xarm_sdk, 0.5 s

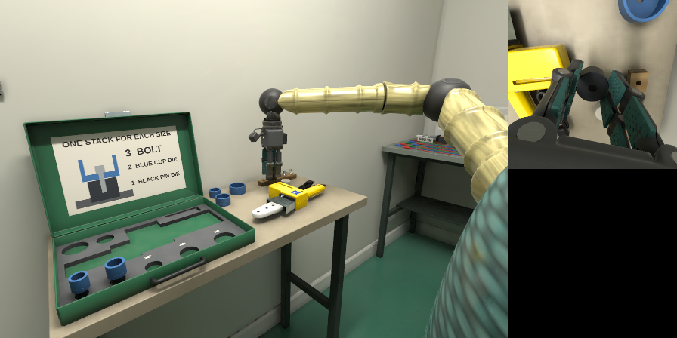R 693 -511 879, 1 1 -100, 79 -62 0, 35. Base. Camera 202 214 1142, 59 -76 -28, -79 -61 -2
arm.set_servo_cartesian([692.9, -511.1, 879.0, 179.8, -1.1, 51.8])
arm.set_gripper_position(267)
base.move(0.0, 0.0, 0.0)

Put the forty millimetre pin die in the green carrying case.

arm.set_servo_cartesian([670.0, -377.2, 894.7, 179.9, -3.1, 30.9])
arm.set_gripper_position(193)
base.move(0.1, 0.0, 0.0)
